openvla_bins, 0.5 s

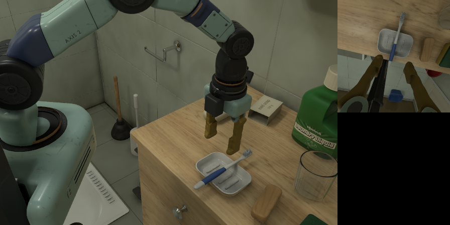R 112 55 697, 0 80 60, 62 47 -63, 50. Camera 602, 0 -80 -60

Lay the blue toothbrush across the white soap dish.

done
